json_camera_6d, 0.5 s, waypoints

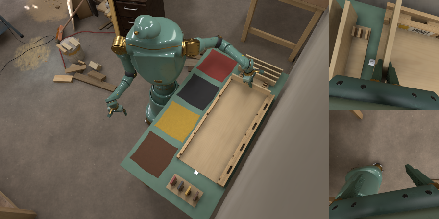R -375 34 1910, 9 45 89, -99 -6 14, 110. L 644 -184 1737, 39 60 70, -57 75 -32, 11. Base. Camera 2396, -9 -45 -89
{"right": {"position": [-0.375, 0.034, 1.910], "rotation": [-0.119, 0.890, -0.440, -0.988, -0.064, 0.138], "gripper": 0.110}, "left": {"position": [0.644, -0.184, 1.737], "rotation": [0.720, 0.270, -0.639, -0.571, 0.754, -0.325], "gripper": 0.011}, "base": [0.000, 0.000, 0.000]}

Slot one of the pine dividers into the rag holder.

{"right": {"position": [-0.375, 0.034, 1.910], "rotation": [-0.118, 0.890, -0.441, -0.988, -0.063, 0.138], "gripper": 0.110}, "left": {"position": [0.646, -0.182, 1.745], "rotation": [0.720, 0.269, -0.640, -0.570, 0.755, -0.325], "gripper": 0.000}, "base": [0.000, 0.000, -0.001]}
